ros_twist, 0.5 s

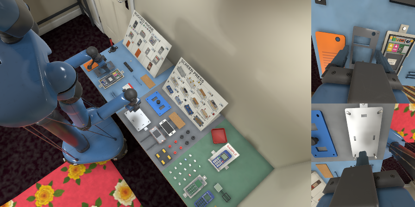R 367 -271 91, 0 0 -100, -99 -15 1, 0. L 408 179 26, 20 0 -98, -3 -100 0, 83. Base. Camera 151 -775 1407, 25 31 -92, 79 -62 0

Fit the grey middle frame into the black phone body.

right_twist: {linear: {x: 0.000, y: 0.000, z: 0.000}, angular: {x: 0.00, y: 0.00, z: 0.00}}
right_gripper: {position: 0.000}
left_twist: {linear: {x: -0.001, y: 0.002, z: -0.007}, angular: {x: 0.00, y: 0.00, z: 0.00}}
left_gripper: {position: 0.071}
cmd_vel: {linear: {x: 0.000, y: 0.000}, angular: {z: 0.000}}
